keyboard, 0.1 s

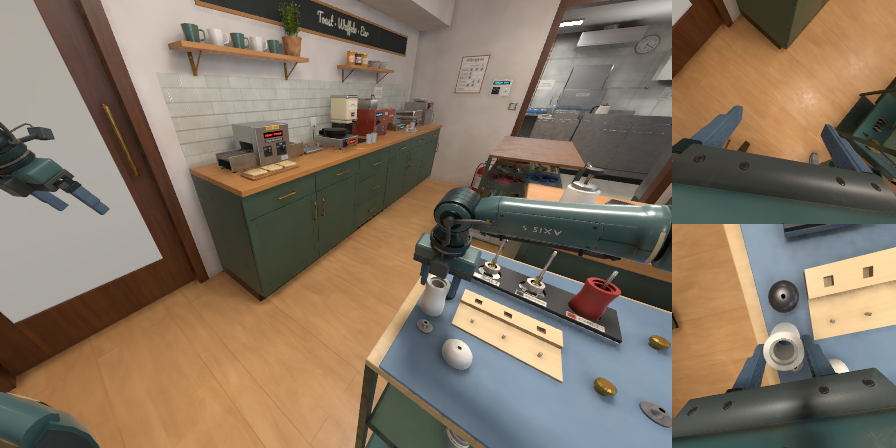R 232 378 368, 12 98 13, 79 -1 -61, 49. L -590 228 464, 8 92 38, 98 -1 -18, 110. Base. Camera 1312, 0 51 86, 100 0 0

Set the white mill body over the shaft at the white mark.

R> d1 r9 w1 x10
